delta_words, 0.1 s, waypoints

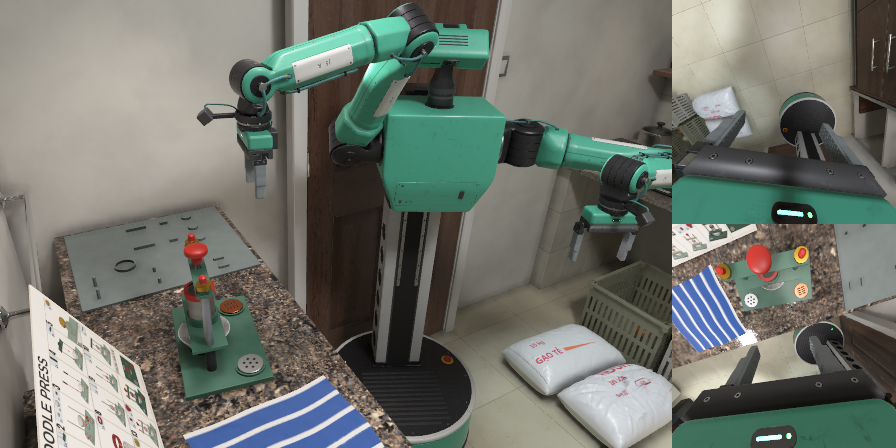R -150 437 972, -1 100 0, -36 0 93, 74. L 642 626 1045, 0 100 0, -100 0 -7, 110. Base. Camera 814, 2 47 88, 100 -3 0

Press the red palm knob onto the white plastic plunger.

R right 4 up 1 away 3 tipaway 0 L left 1 tipaway 0
